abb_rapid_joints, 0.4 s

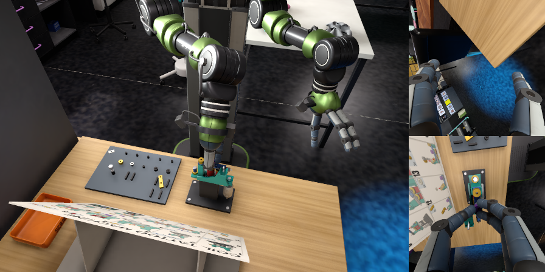R joints -39 22 78 -24 -72 -137, 546 106 1023, -5 1 -100, -100 4 5, 1, tips 0 -10 145, 12 8 146, -12 6 145. L joints 29 -16 118 0 -97 0, 413 404 1008, 61 33 -72, -63 -34 -69, 126, tips 0 75 145, 12 -74 147, -12 -74 147. Torso joints 816. Base. Camera 952 165 1533, -68 -13 -72, -20 98 1
T_ROB_R: MoveAbsJ [-38.9,22.3,78.2,-24.4,-72.2,-137.3], vmax, fine, tool0;
T_ROB_R: g_MoveTo 0.6;
T_ROB_R: Set_thumb [0.0,-10.3,144.6];
T_ROB_R: Set_index [11.5,8.5,146.5];
T_ROB_R: Set_middle [-11.5,6.2,145.1];
T_ROB_L: MoveAbsJ [28.8,-16.4,117.9,-0.1,-97.4,-0.2], vmax, fine, tool0;
T_ROB_L: g_MoveTo 126.1;
T_ROB_L: Set_thumb [0.0,75.2,145.4];
T_ROB_L: Set_index [11.5,-74.0,146.5];
T_ROB_L: Set_middle [-11.5,-74.0,146.5];
Set_torso [816.1];
Set_base [0.0,0.0,0.0];

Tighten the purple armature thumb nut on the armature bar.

T_ROB_R: MoveAbsJ [-40.8,30.3,65.6,-37.0,-97.9,-88.8], vmax, fine, tool0;
T_ROB_R: g_MoveTo 0.0;
T_ROB_R: Set_thumb [0.0,0.7,139.6];
T_ROB_R: Set_index [11.5,-1.7,142.4];
T_ROB_R: Set_middle [-11.5,-0.2,142.4];
T_ROB_L: MoveAbsJ [28.9,-16.5,118.0,-0.1,-97.4,-0.3], vmax, fine, tool0;
T_ROB_L: Set_index [11.5,-74.1,146.5];
T_ROB_L: Set_middle [-11.5,-74.1,146.5];
Set_base [0.0,-0.1,0.0];
